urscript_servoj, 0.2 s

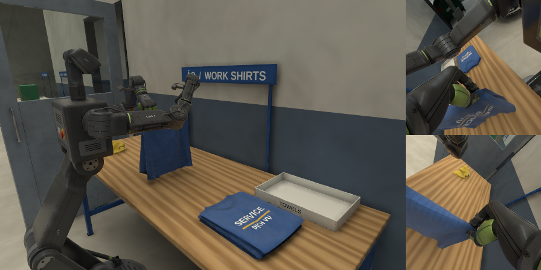R joints 85 8 -45 58 86 -96 -40, 557 -4 362, 0 0 -100, 3 100 0, 3, tips 15 28 124, 21 47 124, 4 47 125, -12 47 122, -28 49 109. L joints 78 19 -47 117 94 -93 5, 325 -22 362, -1 0 -100, -1 100 0, 3, tips 14 -33 125, 21 -51 126, 6 -51 125, -13 -48 122, -27 -49 109. Torso joints 463. Base. Camera -243 -1181 619, 61 75 -26, 77 -64 -3
servoj([1.4802, 0.1452, -0.7807, 1.0199, 1.4930, -1.6782, -0.7026]) # right
rq_move(246) # right
set_thumb([0.015, 0.028, 0.124]) # right
set_index([0.021, 0.047, 0.124]) # right
set_middle([0.004, 0.047, 0.125]) # right
set_ring([-0.012, 0.047, 0.122]) # right
set_little([-0.028, 0.049, 0.109]) # right
servoj([1.3588, 0.3306, -0.8289, 2.0401, 1.6322, -1.6152, 0.0934]) # left
rq_move(248) # left
set_thumb([0.014, -0.033, 0.125]) # left
set_index([0.021, -0.051, 0.126]) # left
set_middle([0.006, -0.051, 0.125]) # left
set_ring([-0.013, -0.048, 0.122]) # left
set_little([-0.027, -0.049, 0.109]) # left
set_torso([0.463])
set_base([0.000, 0.000, 0.0000])

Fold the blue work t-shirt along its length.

servoj([1.4697, 0.1496, -0.7828, 1.0274, 1.4909, -1.6724, -0.7048]) # right
rq_move(255) # right
set_thumb([0.019, 0.065, 0.108]) # right
set_index([0.019, 0.027, 0.115]) # right
set_middle([0.005, 0.037, 0.119]) # right
set_little([-0.027, 0.049, 0.109]) # right
servoj([1.3498, 0.3364, -0.8361, 2.0506, 1.6248, -1.6072, 0.0930]) # left
rq_move(255) # left
set_thumb([0.020, -0.074, 0.104]) # left
set_index([0.019, -0.028, 0.115]) # left
set_middle([0.005, -0.041, 0.120]) # left
set_ring([-0.012, -0.047, 0.121]) # left
set_little([-0.028, -0.049, 0.109]) # left
set_torso([0.473])
